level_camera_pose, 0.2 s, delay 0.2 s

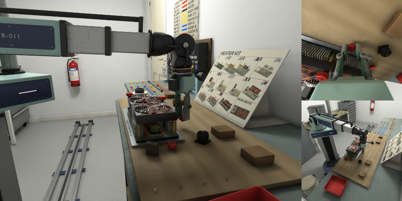R 101 215 660, 2 100 0, 59 -1 -81, 22. Base. Camera 276, -1 24 97, 100 3 0
R525554415502600500559499419022 B500500500

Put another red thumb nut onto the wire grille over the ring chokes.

R519531416510599501599490491014
